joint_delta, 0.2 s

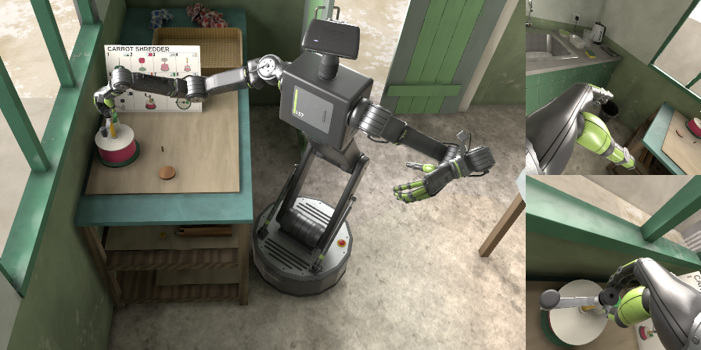R joints 50 50 4 59 2 -92 45, 468 -703 244, 2 0 -100, 15 -99 0, 23, tips 14 28 124, 24 67 126, 6 65 125, -10 41 57, -21 41 52. L joints -46 57 97 111 132 -90 37, 232 415 456, 12 -86 -50, -99 -14 1, 96, tips 15 12 123, 21 -106 124, 4 -106 125, -13 -107 122, -28 -104 102. Torso joints 454. Base. Camera 1261 615 1575, -53 -37 -77, -60 80 3

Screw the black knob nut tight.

R543483472457443478567485t505525491i498487496m500490496r499501499l500501499 L500500500500500500501500 B500500500
